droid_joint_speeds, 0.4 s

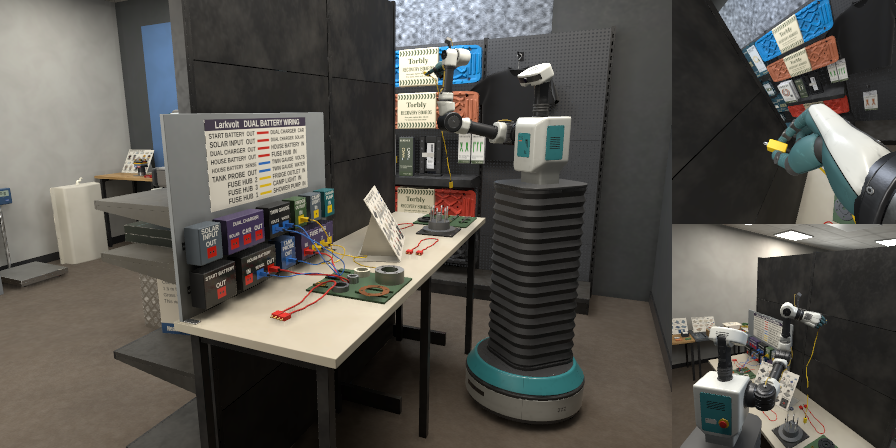R joints 96 5 89 -79 -106 64, 340 -428 1654, 65 -64 -42, -66 -74 11, 5, tips 17 32 124, 16 57 126, 7 45 63, -10 43 56, -22 42 51. Torso joints 456. Base. Camera 1567 1934 1453, -28 -94 -21, -96 29 -2

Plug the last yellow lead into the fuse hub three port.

[0.00, 0.00, 0.00, 0.00, 0.00, 0.00, 1.00, 0.000, 0.000, 0.000, 0.000, 0.000, 0.000, 0.000, 0.000, 0.000, 0.000, 0.000, 0.000, 0.000, 0.000, 0.000, 0.000, 0.000, 0.000, 0.000]
